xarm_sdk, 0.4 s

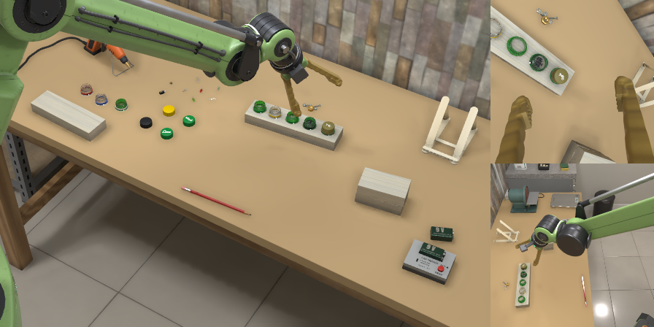R 856 319 162, 50 19 -85, 84 13 52, 96. Camera 358 -992 1347, 18 68 -71, 97 -24 1
arm.set_servo_cartesian([855.6, 318.8, 161.9, 148.3, -5.5, 102.0])
arm.set_gripper_position(848)

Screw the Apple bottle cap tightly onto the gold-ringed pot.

finish()
